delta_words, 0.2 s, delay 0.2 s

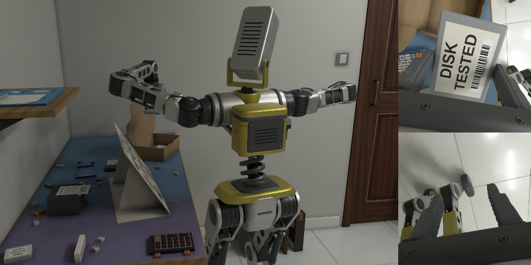R 373 568 1696, 0 100 0, 99 0 14, 60. L -214 401 1740, 6 97 25, 97 0 -22, 80. Base. Camera 685, 0 29 96, 100 1 0

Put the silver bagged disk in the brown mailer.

R right 0 L left 8 down 98 away 61 tipnear 2 cw 3 tipleft 1 close 5 B500500500
